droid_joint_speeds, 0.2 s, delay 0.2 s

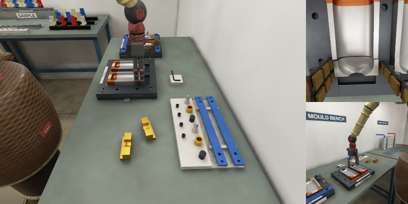R joints -34 25 36 87 0 32 -153, 506 318 56, 0 0 -100, -12 99 0, 91. Torso joints 319. Camera 629 -334 481, -7 74 -67, 100 9 -1

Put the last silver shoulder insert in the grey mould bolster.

[0.01, -0.11, -0.04, 0.05, 0.03, 0.08, -0.03, 0.21, 0.000]
